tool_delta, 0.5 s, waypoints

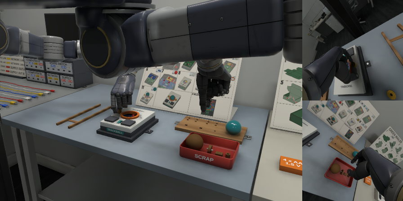R 153 229 645, -1 100 0, 48 0 88, 12, tips 15 28 124, 15 66 126, 6 44 74, -10 40 66, -21 39 59. L -115 331 851, 0 100 0, 26 0 97, 12, tips 19 -28 107, 18 -64 108, 7 -45 63, -10 -42 56, -22 -41 51. Base. Camera 382, 0 32 95, 100 0 0

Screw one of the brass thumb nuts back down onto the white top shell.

R500500500500500500499t500500500i500500500m500500500r500500500l500500500 L502503499500500373499t499499499i500498501m499501511r500502507l501503507 B500500500
